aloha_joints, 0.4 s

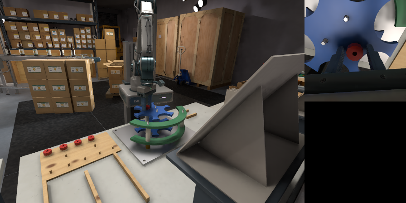R joints 4 16 -10 136 5 28 -53, 393 -74 150, 0 0 -100, 58 -81 0, 43. Torso joints 562. Base. Camera 1098 -338 470, -86 36 -36, 38 93 2
[0.063, 0.282, -0.168, 2.366, 0.095, 0.497, -0.928, 0.39, 0.562, 0.000, 0.000, 0.000]

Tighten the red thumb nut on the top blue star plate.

[0.255, 0.277, 0.043, 2.367, -0.030, 0.495, -1.807, 0.39, 0.561, 0.000, 0.000, 0.000]
